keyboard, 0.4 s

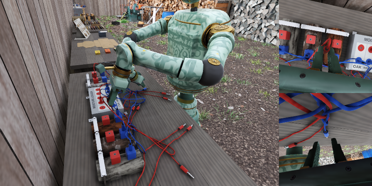R 14 515 970, 41 75 53, -79 0 61, 28. L -116 369 551, -36 93 -11, -28 1 96, 12. Base. Camera 578, 0 51 86, 100 0 0

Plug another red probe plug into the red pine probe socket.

R> f2 w1 L> a31 f40 w38 k6 q13 j14 x12
